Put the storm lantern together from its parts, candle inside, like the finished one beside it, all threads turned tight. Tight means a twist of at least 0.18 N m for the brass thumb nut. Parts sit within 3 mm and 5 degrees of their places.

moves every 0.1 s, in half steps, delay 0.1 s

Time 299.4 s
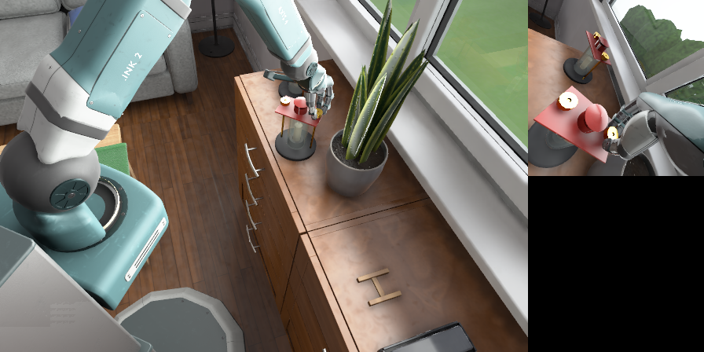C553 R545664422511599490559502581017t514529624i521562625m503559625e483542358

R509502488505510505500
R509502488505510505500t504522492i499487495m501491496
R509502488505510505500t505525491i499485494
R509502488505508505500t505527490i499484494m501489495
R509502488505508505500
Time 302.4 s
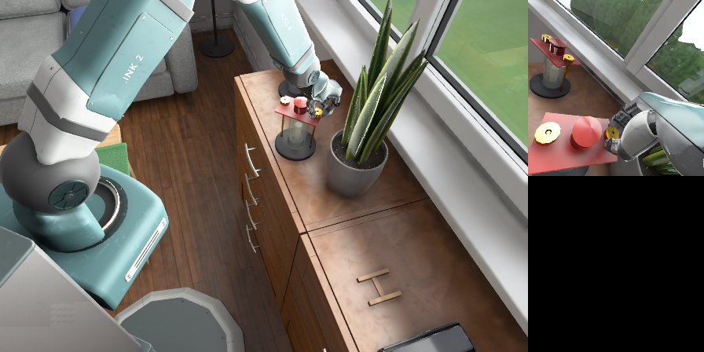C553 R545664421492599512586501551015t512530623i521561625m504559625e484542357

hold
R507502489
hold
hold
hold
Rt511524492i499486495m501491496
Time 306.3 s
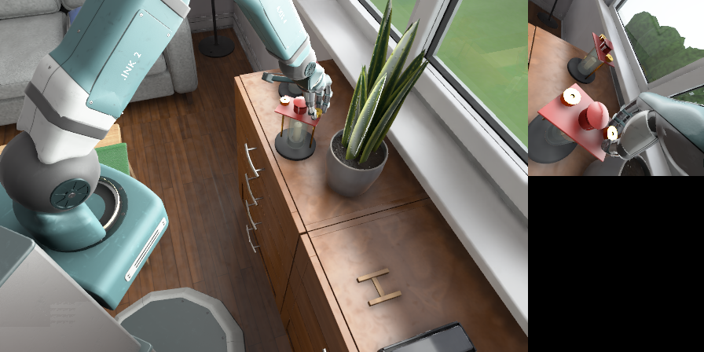C553 R544664422516598488553502585021t515526624i521564626m504562626e483541358

Rt502523493i500487496m500495497
Rt502525492i499486496m500494497
Rt502521493i499487496
hold
Rt501521493i499486495
R508500490503504503500
R508500490505508505500
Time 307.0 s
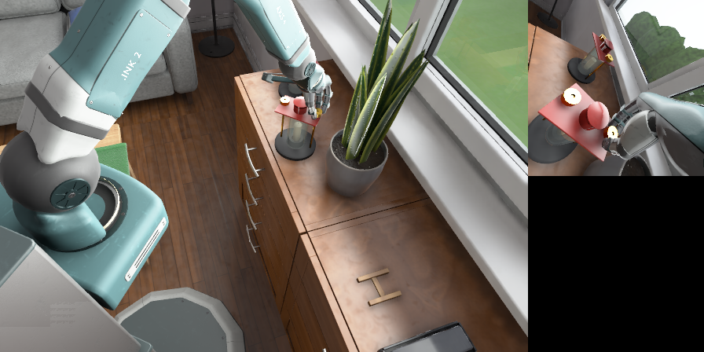C553 R544664422515598488553502585017t516529624i521563625m504561625e483541358

R508500490505510507500t502523493i499485495m501493497
R508502490505510507500
R509502488505510507500t503524492
R509502488505510507500t503525491m500492496
R509502488505508505500i499485494
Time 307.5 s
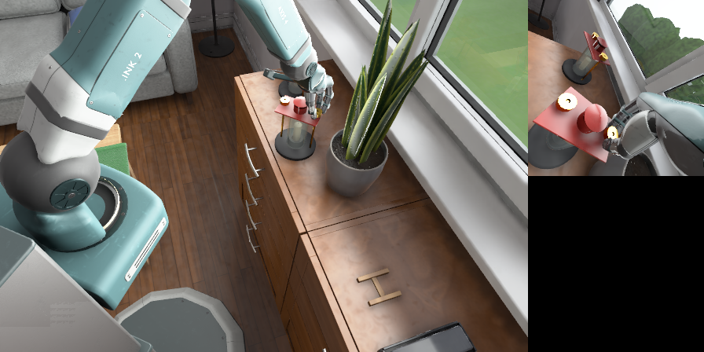C553 R544664422510599491560502580017t514529624i521562625m504561625e483541358

R509502488505508505500i499484494
R511502488505508505500t505526491
R511502488505510507500t506527489i499483493m501491496
R511502488505510505500t506528489
R511502488505508505500
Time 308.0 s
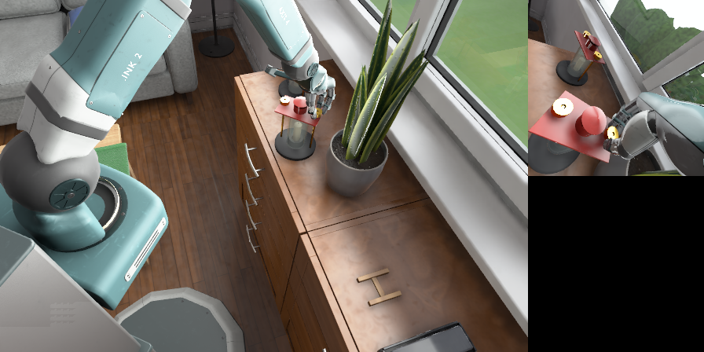C553 R544664422504600494566502575016t513530624i521562625m504561625e483542358

R509502488505508505500
R509502488505508505500
R509502488505508505500
R511502488505508505500
R511502488505508503500t509528489
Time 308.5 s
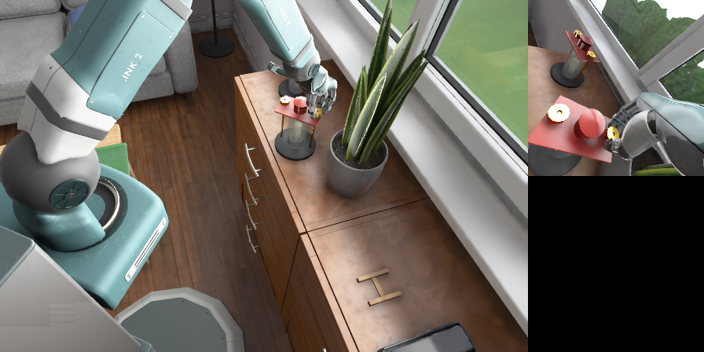C553 R544664422500600497572502569016t512530624i522561625m504561625e484542358

R511502488507508504500
R511502488505508505500
R511502486505508505500
R511502486505508503500
R511502486505508503500t510528489
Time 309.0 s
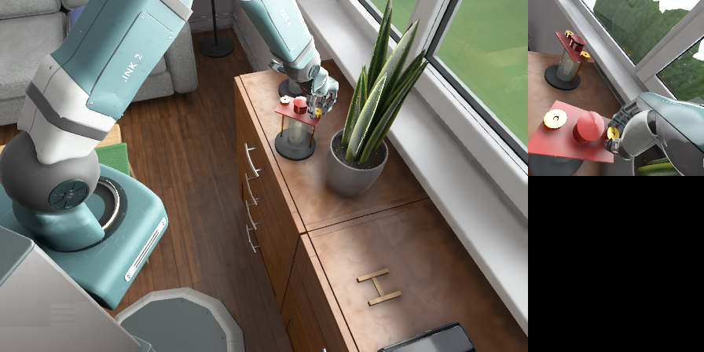C553 R544664422497600501577502564016t512530624i522561625m504561625e484542358

R511502486505508505500
R511502488505508505500
R509502486505506503500t511528489m500492497
R509502486505506503500
R511502486505506503500
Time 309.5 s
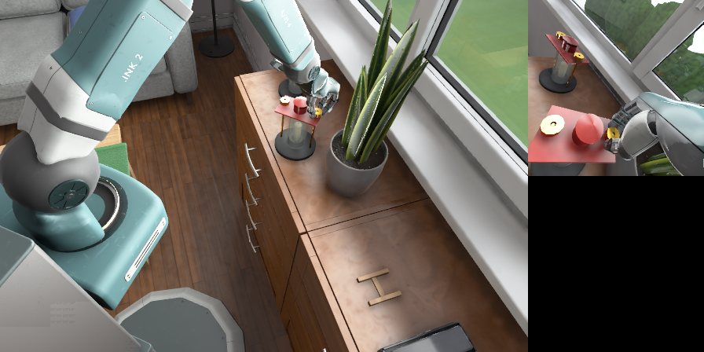C553 R544664422495600505581501559016t512530624i522561625m504561625e484542357

R511502486505508503500
R511502486505508503500t512529489
R511502486505506503500
R511502486505506503500
R511502488505506503500
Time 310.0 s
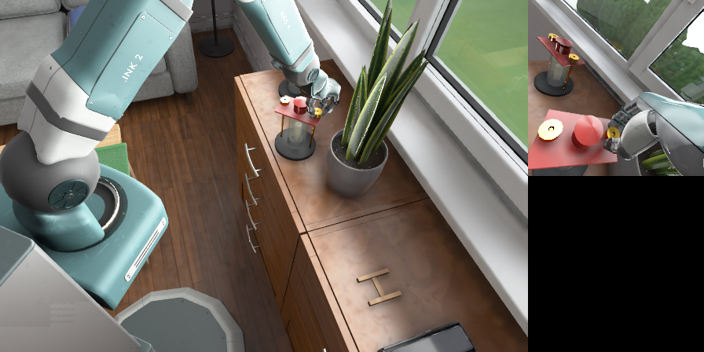C553 R544664422493599509584501554016t513530624i522561625m504561625e484542357

R511502488505506503500
R511502486503506503500
R511502486503504503500
hold
hold
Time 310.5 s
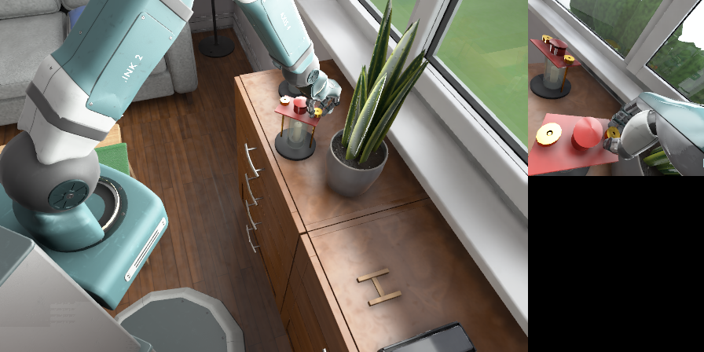C553 R544664422492599512586501551016t513530624i522561625m504561625e484542357

Rt506515496i499491498m500496499
Rt499500500i500499500m500499500
Rt500498500i500502500m500502500
R509502488t500496500i500504500m500504500
Rt502494500i500508500m500509500
Ri499508500
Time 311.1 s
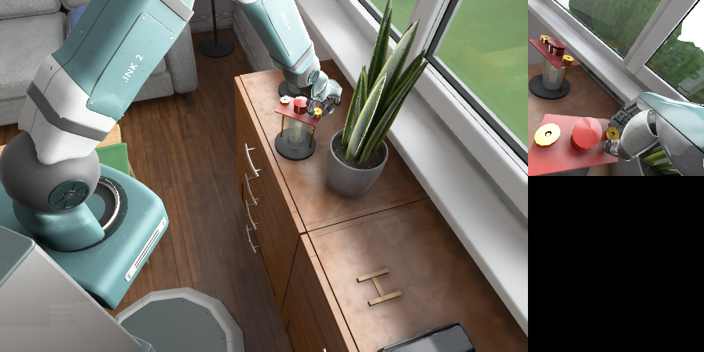C553 R545664422492599512587501550021t513526624i522564625m504562625e484542357

Rt502497500i499504500
Rt501500500
hold
hold
R507478489i500501500m500501500
R507456489500498500500
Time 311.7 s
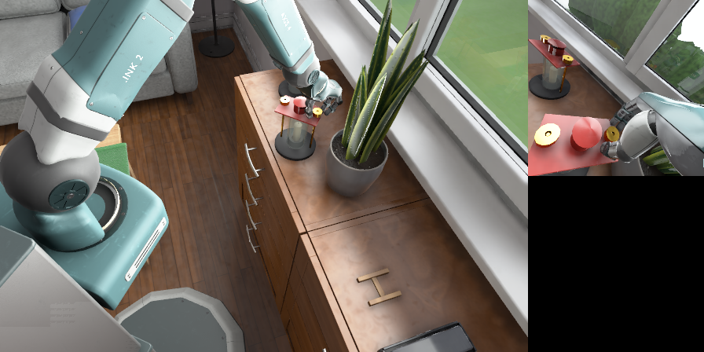C553 R545664422492599512587501550032t515523624i521570625m504570625e484542357

R500448492498492498500
R490456498495486497500
R481474504491478494500
R476490507490472492500
R472500508490468490500
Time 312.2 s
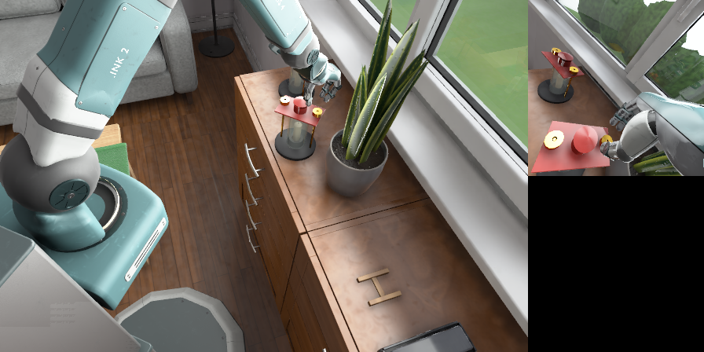C553 R542654423494599508582501558033t515523624i521571625m504571625e479535354

R469500509490468488500
R469500511490468488500
R467502511490466488500
R467506511490466488500
R467508511490466488500
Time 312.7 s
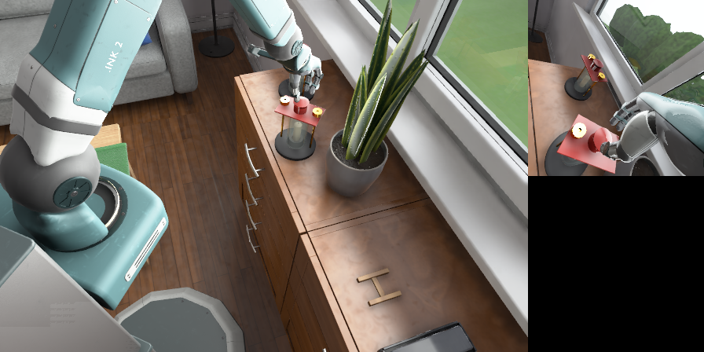C553 R533653428505600497562499578033t515523624i521571625m504571625e475534356

R468512507490468488500
R470514506490472488500
R477514503494476490500
R484512500495482493500
R493506496497490497500
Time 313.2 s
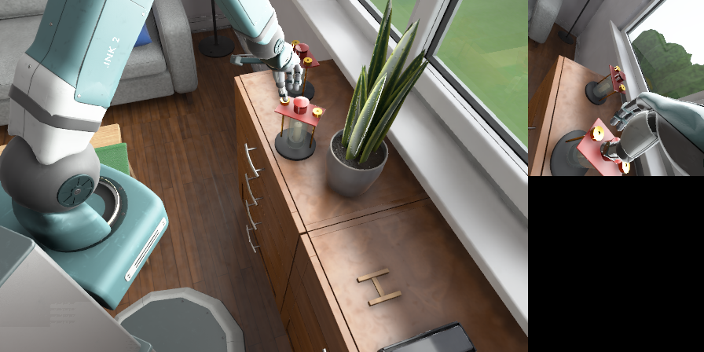C553 R524656431518598491539501592033t515523624i521571625m504571625e471534359

R499502494
hold
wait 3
R505502495
hold
hold
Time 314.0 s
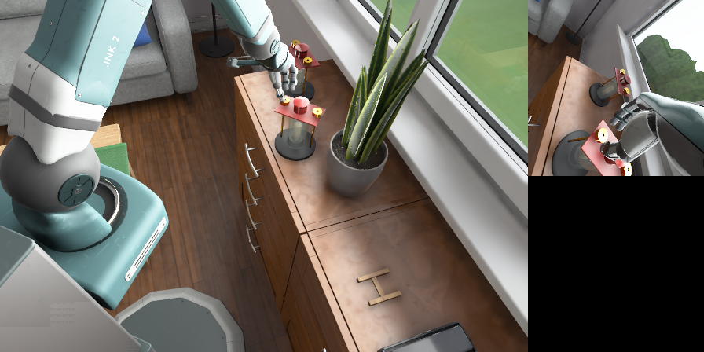C553 R523657432520598491535502594033t515523624i521571625m504571625e471534360

R506500493
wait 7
R508508494
R508518494
R508522494
R506522493
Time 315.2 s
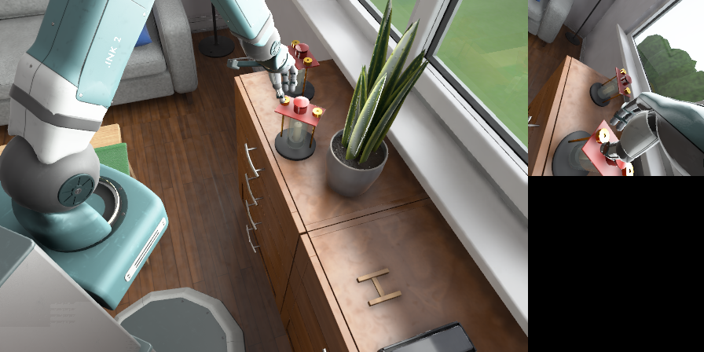C553 R523658432520598490535502594033t515523624i521571625m504571625e472536361

R506522493
R506522493
R506514493
hold
hold
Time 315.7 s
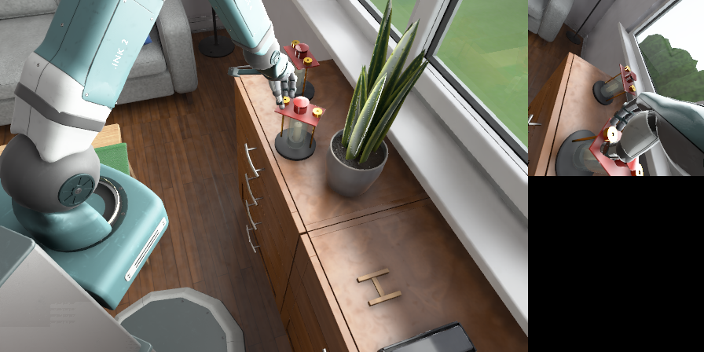C553 R523664432520598490535502594033t515523624i521571625m504571625e473538363

Rt500506500i500495500m500496500
hold
Ri500495500m500496500
Rt501500500i500495500m500496500
Rt500499500i500495500m500496500
Ri500495500m500496500
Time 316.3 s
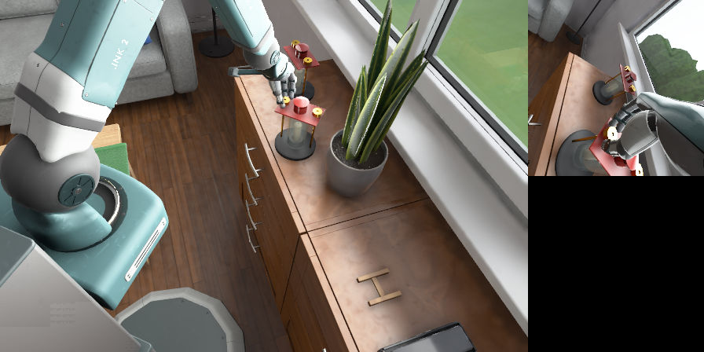C553 R523663432520598491535502594024t515527625i521565625m504566625e473538363

Ri500499500m500496501
Rm500496501
Rm500495500
Rt500506499i500495499m500498499
Rt501517495i499488496m501496497
Rt502525492i499483494m501493496
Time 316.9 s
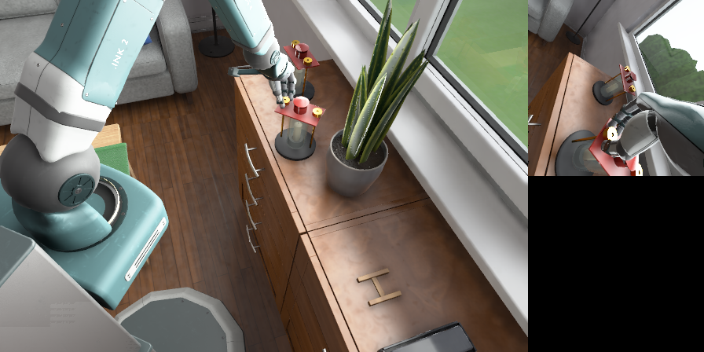C553 R523663432520598491535502594019t515527625i521562626m504560626e473538363

Rt502520494i499486495m501494497
hold
R506500493502502502500
R506500493503506505500
R506502493503508507500
R506502493503510507500
R506502491505510507500t504521493i499486495
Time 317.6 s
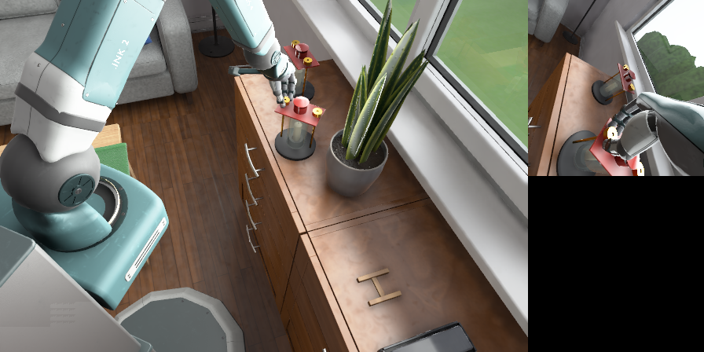C553 R523664432517598491539502592017t514529624i521561625m504559625e474539363

R508502492505510507500t505524492i499484494m500493497
R508502492503510507500t505526490i499482493
R508502492503510507500t506528490m500492497
R508502492505510507500
R508502492505510507500
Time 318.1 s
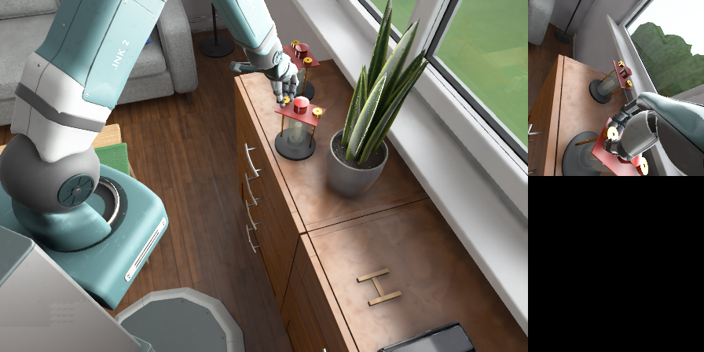C553 R523664432510599493547502588016t513529624i521561625m504560625e474539363

R508502492503510507500
R508502492503508507500
R508504492505508505500t509528490
R508504492505510505500
R508502492505510505500
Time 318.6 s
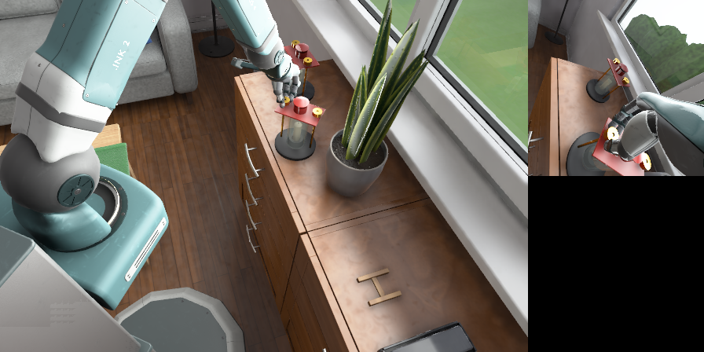C553 R523664432505600495554502584016t511529624i521560625m504560625e474539363

R508502492503508505500
R508502492503508505500t511528489
R508504492505508505500
R508504492505510505500
R508502492505508505500t513528489
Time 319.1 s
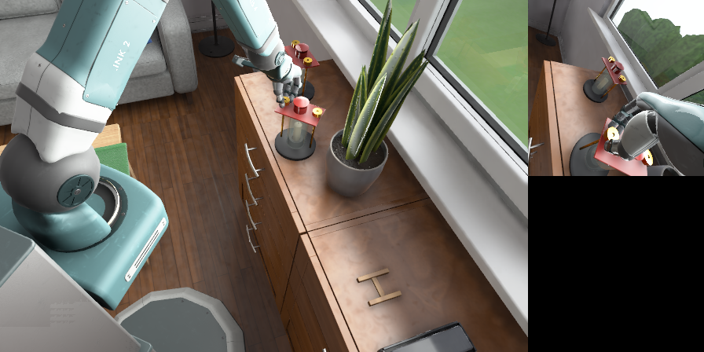C553 R523664432501600498560501580016t511529624i521560625m504560625e475539363

R508502490503508505500
R508502490503508505500
R508502490505508505500
R508502490505508505500
R508502490503508505500
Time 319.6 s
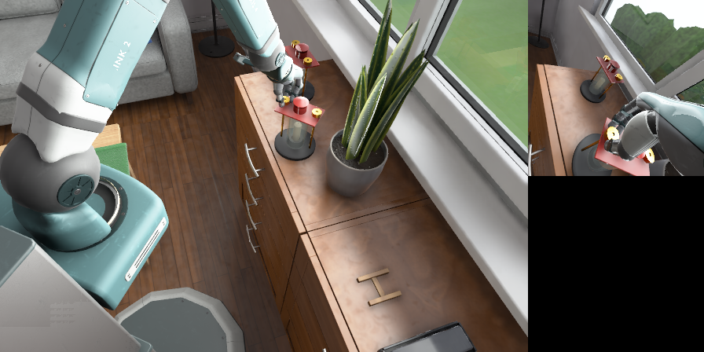C553 R523664433497600501565501576016t511529624i521560625m504560625e475539362

R507504489503508505500t514528489
R507502487503508505500
R507502487503508505500
R508504490503508505500
R507504487505508505500t515527489i499481492
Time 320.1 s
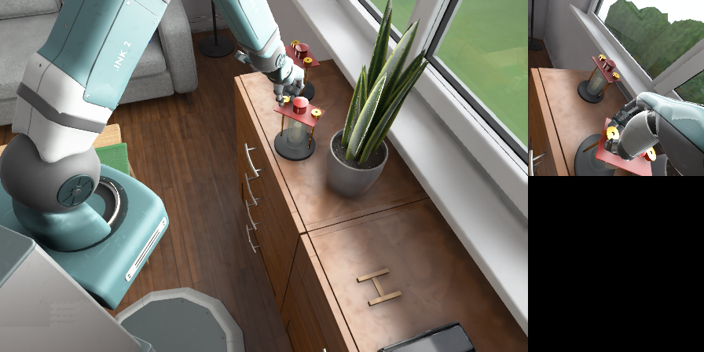C553 R523664433494600504570501572016t511530624i521561625m504561625e475539362

R507502487505508505500
R507502487503506505500
R507502489503506503500
R507502489503506503500t515527490m500490496
R507502489503506503500
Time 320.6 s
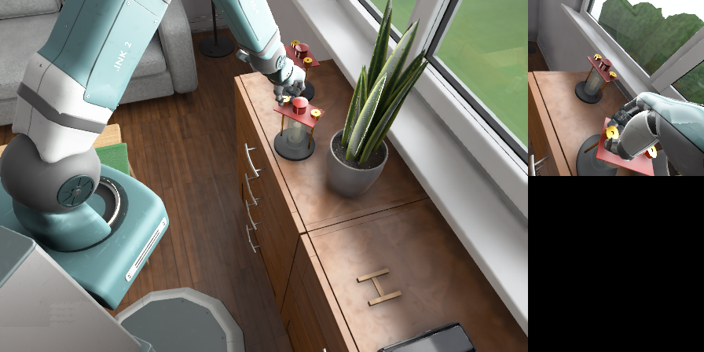C553 R523664432492599507574501568016t512530623i523561625m504561625e475539362

hold
hold
Rt515527489i497479491m501493497
hold
Rt501515495i498487495m501496498
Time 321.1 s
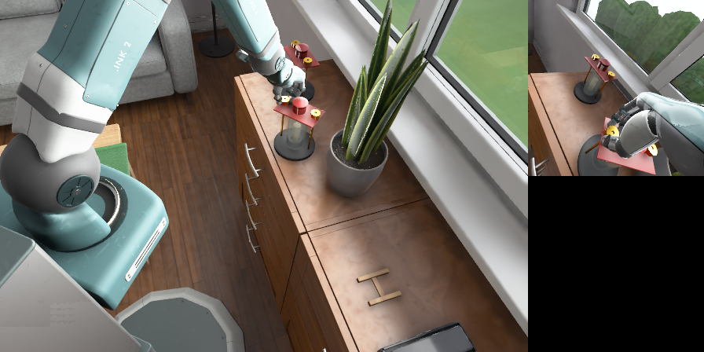C553 R523664432491599509575501566013t523532624i523561625m503560625e475539362

Rt494501500i499498500m500499500
Rt493496500i500502500m500502500
Rt494495500i500504500m500504500
Rt495492500i500508500m500509500
Rt496491500i499508499m501511500
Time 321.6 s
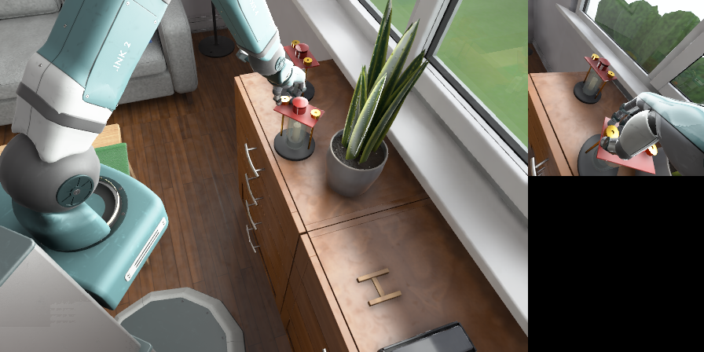C553 R523664432491599509575501566021t518528624i524565626m503563625e475539362

Rt497496500i498506499m501510500
Ri498502500m502507501
Ri499499501
Rt500501501
hold
Rm500501500
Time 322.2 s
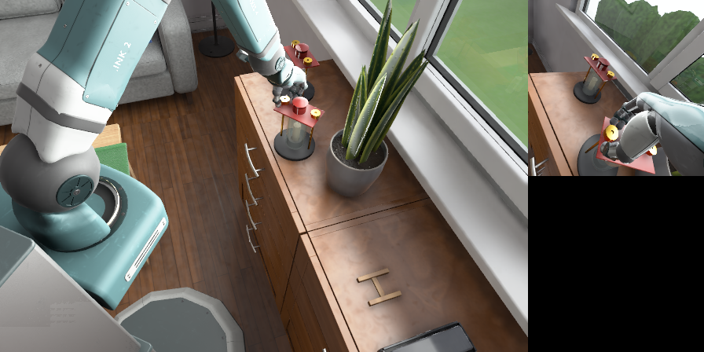C553 R523664432491599509575501566034t515523624i522570626m505573625e475539362

Rm500500501
R505502495498494500500i500501500
R505500497493484494500
R502500498488474489500m500499500
R500500498487468485500
R501500496487468485500
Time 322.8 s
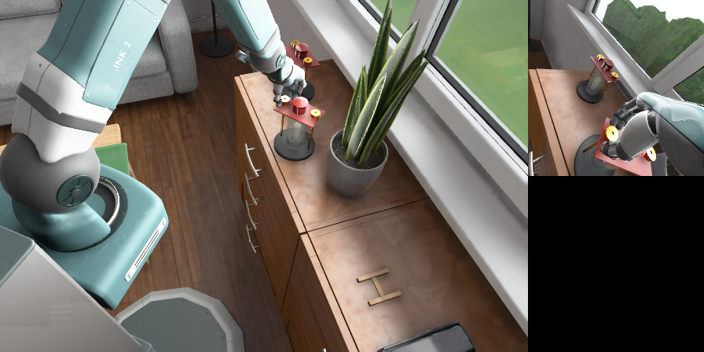C553 R523664433495600503569501573034t515523625i522571626m505573626e475539362

R503500495487468483500m500499500
R501500494488466481500
R501502494490466481500
R501500494491472484500
hold
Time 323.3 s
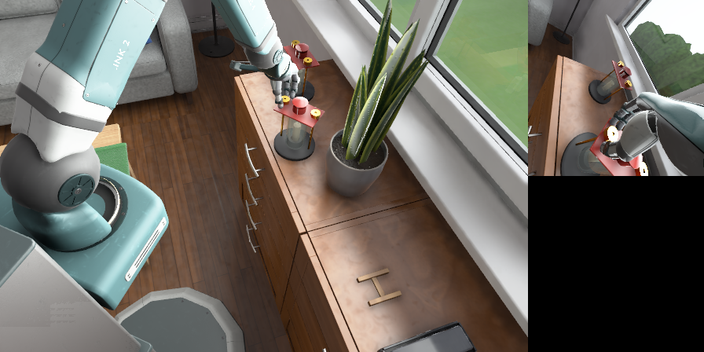C553 R523664433512599492545502590033t515523625i522571626m505571626e474539363

R504502493
hold
Rt500506500i500493500m500494500
hold
R506502493500498500500t500506500i500493500m500494500
Rt500505499i500492499m500494499
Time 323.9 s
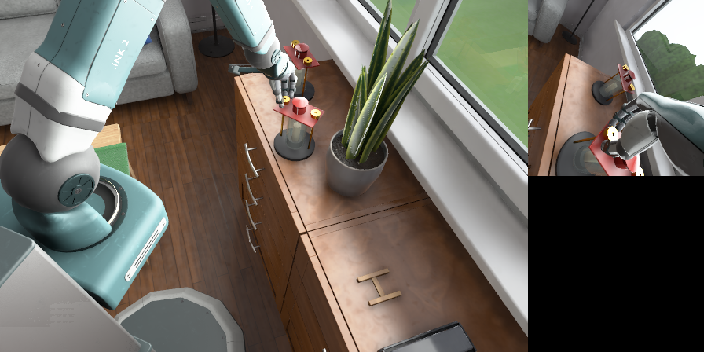C553 R523664433516598491539502592025t515527625i522567626m505567626e474539363

Rt500500499i500493499m499494499
Ri500498500m499495500
Rt500501499i499497499m500501500
Rt501512497i499493497m500499499
Rt502522494i499486495m501496498
Rt503530489i499479492m500491496
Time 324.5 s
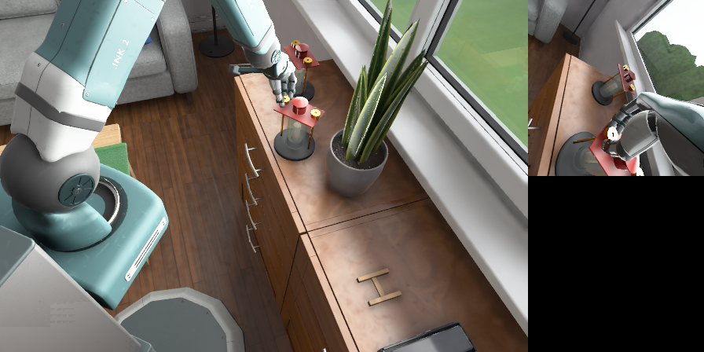C553 R523664433517598491538502592019t515528624i521563626m504562625e474539363

hold
hold
R506500491502502502500
R508500492503506505500
R510500492503508507500t503522492i498484494m501494497
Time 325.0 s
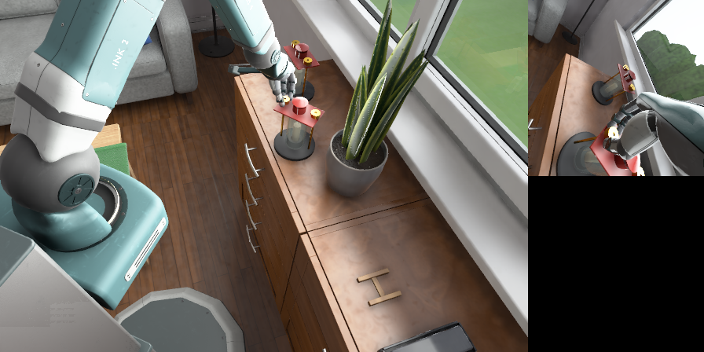C553 R523664433516598491540502592015t514530624i523561625m503561625e473539363

R510502492505510507500t504520494i497486495m501494498
R510502492505510507500t504523492i497484494m501493497
R510502492505510507500t505526490i497482493m501492497
R510502490505510507500t506528489i498481492
R510502490505510507500
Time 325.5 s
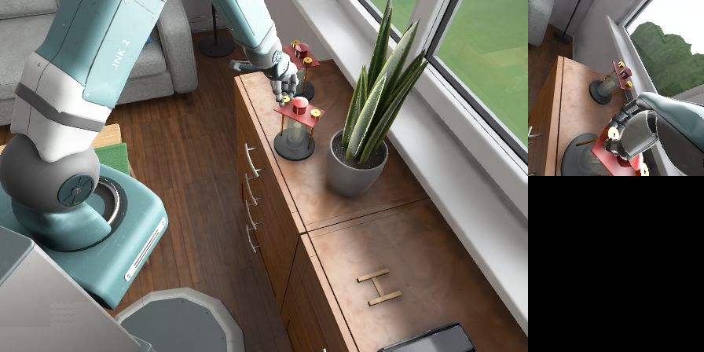C553 R523664433510599493548502588016t513530624i521561625m504561625e474539363

R510502490503510507500
R508502492503510507500
R508504492505508505500
R508504490505508505500
R508502490505510507500
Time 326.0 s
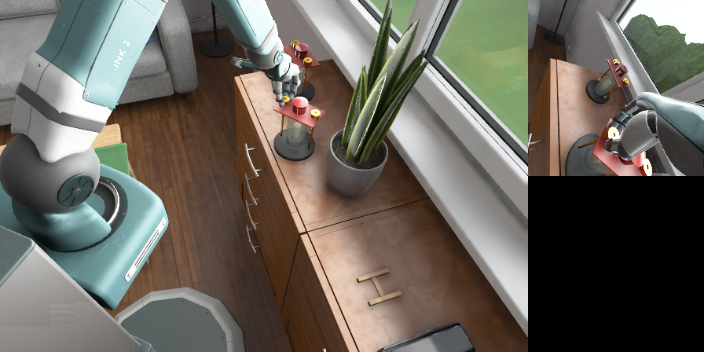C553 R523664433505600496555501584016t512530624i520561625m504561625e474539363

R510504490503510507500
R510504490503508505500t510528490
R508502490505508505500
R508502490505510505500
R510504490505510505500
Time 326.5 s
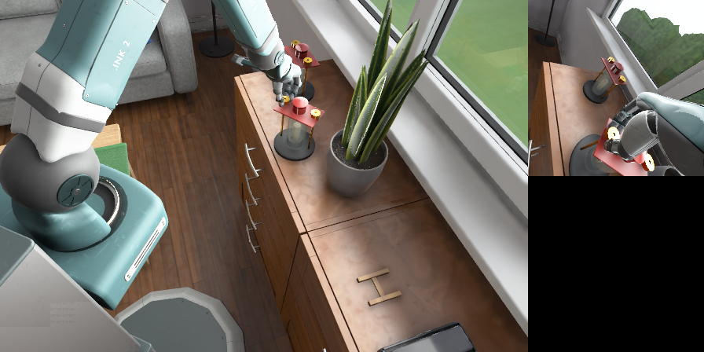C553 R523664433500600498561501579016t511530624i520561625m504561625e475539363

R508504490503508505500
R508504490503508505500t511529489
R508504490503508505500
R508502490505508505500
R508504490505508505500
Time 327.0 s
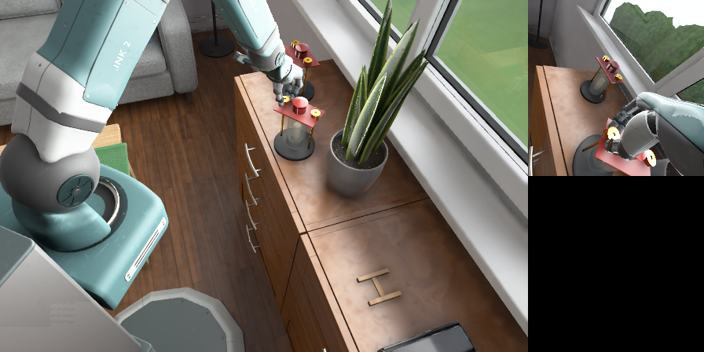C553 R523664433496600501566501575016t510530624i520561625m504561625e475539363

R510504490505508505500t513529489i500482493
R510504490505508505500
R508504490505508505500
R508504490503508505500t515529489
R508504490503506505500
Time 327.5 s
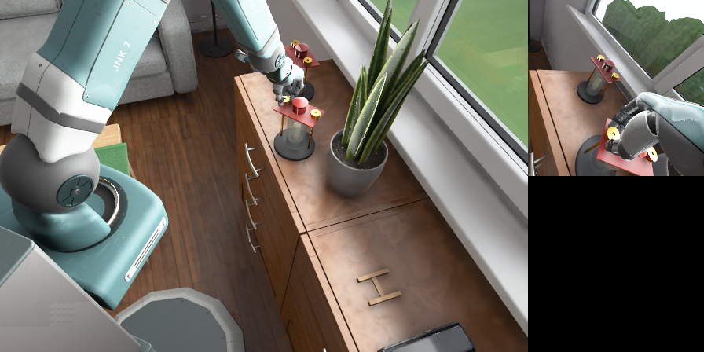C553 R523664433493600505571501570016t510530624i520560625m504561625e475539362

R508504490503506503500
R508504490505508503500
R508504490505508505500t516529488m500491496
R508504490503506505500
R508504490503506503500
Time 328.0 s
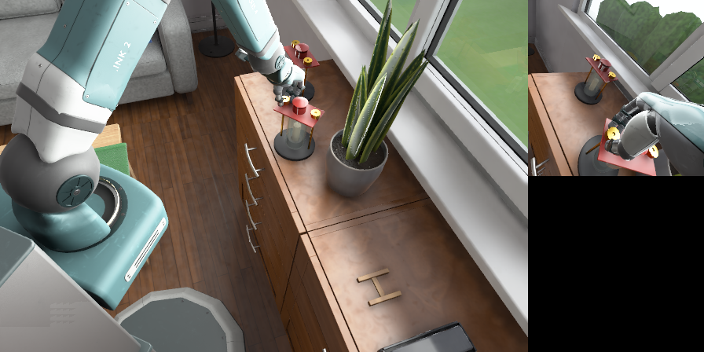C553 R523664433491599508575501566017t511530624i521561625m504562625e475539362

R511504488503506503500t507527489
R509502486503506505500t494522491i500483493
Rt491508497m501496499
hold
Rt492509497i499489496m500497500
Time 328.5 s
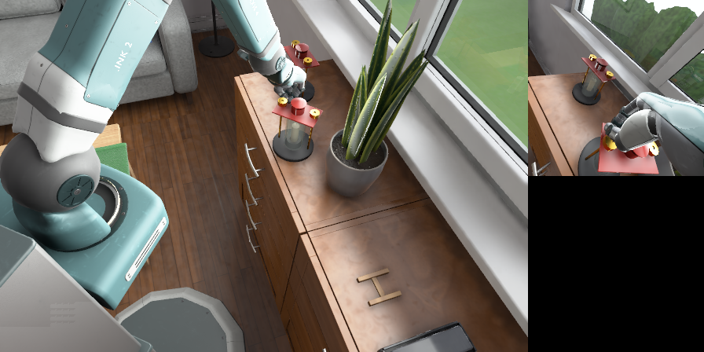C553 R523664433489599511578502563000t527549618i521551622m504553621e475539362

hold
Rt493507498i500489496m500498500
Rt491496501i501498498m500505501
Rt491481505i501512501m500511502
Rt490474506i500517502m500517503
Ri501516502
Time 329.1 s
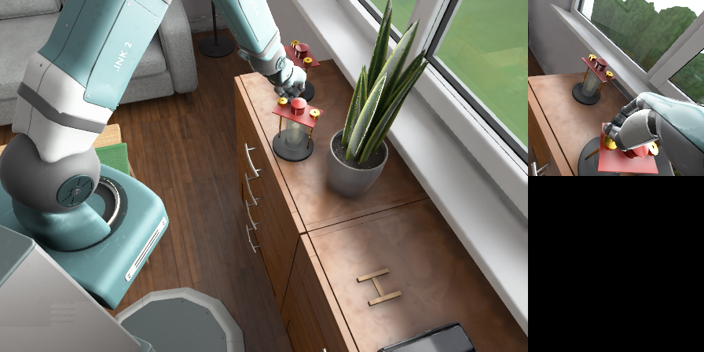C553 R523664433489599511578502563000t528549618i520554623m504557623e475539362

Rt489476505
Rt488481502
Rt486484501i500501500
Rt485484501
Rt484485501
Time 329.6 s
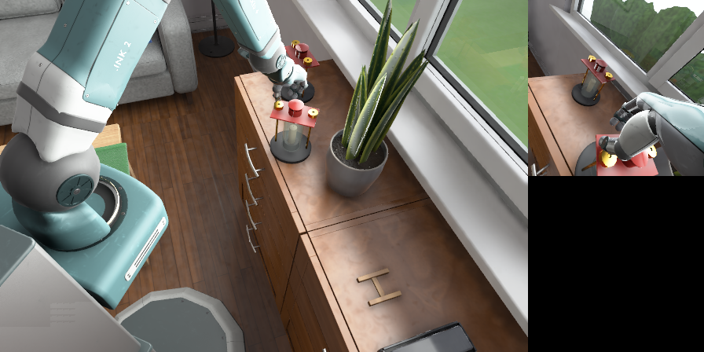C553 R524663434489599511578502563028t522527623i521570625m504570625e475539362

Rt483489500
Rt483494499
Rt486499499
R510506490t489503499
R510504490t491505499
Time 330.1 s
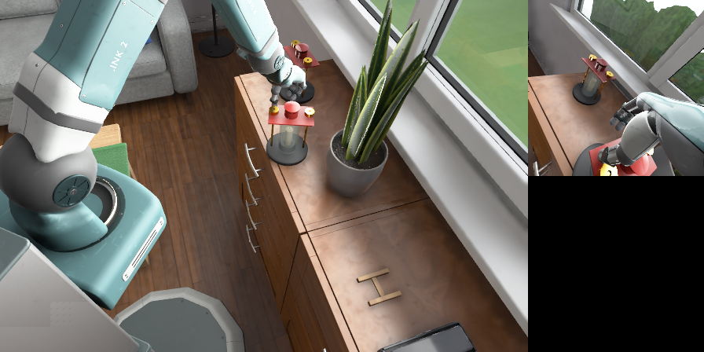C553 R523664433489599511578502563042t512513625i521570625m504570625e476539362

Rt496504499
R504490491t501504499i500501500m500501500
R502468490t504505500
R502452490500496498500t508504500
R500454490499490494500t509502501
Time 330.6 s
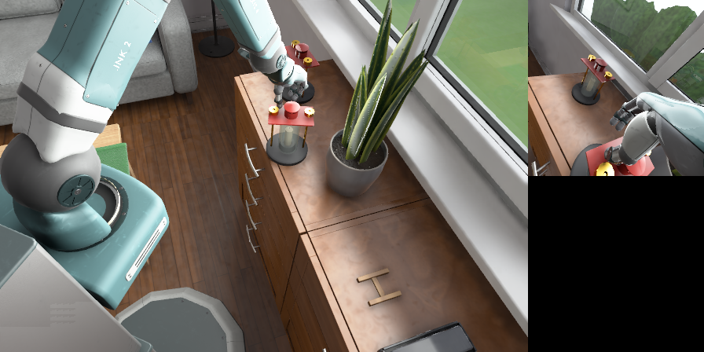C553 R523662433489599510578502563035t506520624i521571625m504571625e475538361

R499472487496482491500
R495492485493476486500
R494504480489472483500
R494508480490470481500
R495508478490470481500
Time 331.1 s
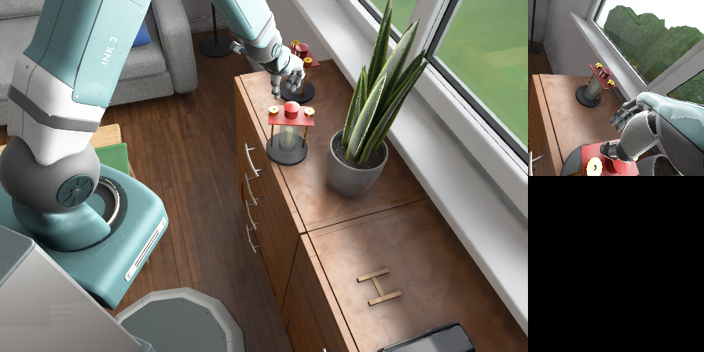C553 R522655431498600504566498575034t515522625i521571625m504571625e471533358

R495506478490470481500
R493504478490470481500
R492504480490470481500
R492504480488470481500
R492504480488470479500
